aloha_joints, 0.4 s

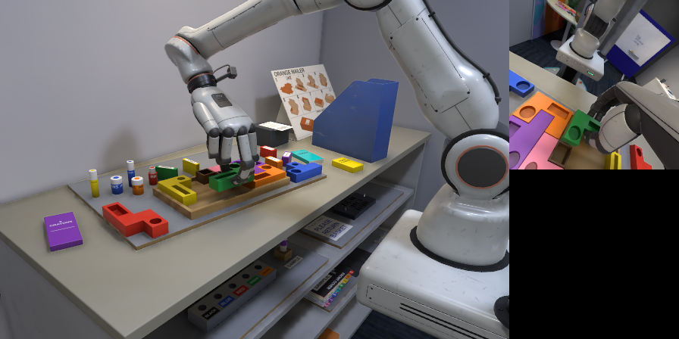R joints -9 32 84 -30 124 158, 524 102 828, -1 -1 -100, -97 23 1, 29, tips 21 41 176, 33 91 178, 9 92 177, -14 61 79, -31 59 72. Torso joints 359. Base. Camera 13 748 1158, 53 -76 -36, -81 -58 3
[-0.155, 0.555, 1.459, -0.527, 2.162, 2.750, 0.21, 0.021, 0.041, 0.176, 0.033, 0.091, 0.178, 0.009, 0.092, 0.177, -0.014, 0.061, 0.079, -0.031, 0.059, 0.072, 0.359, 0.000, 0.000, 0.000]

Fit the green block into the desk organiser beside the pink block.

[-0.157, 0.567, 1.467, -0.512, 2.130, 2.771, 0.11, 0.023, 0.066, 0.169, 0.032, 0.079, 0.175, 0.008, 0.081, 0.173, -0.015, 0.060, 0.079, -0.030, 0.059, 0.072, 0.359, 0.000, 0.000, 0.000]
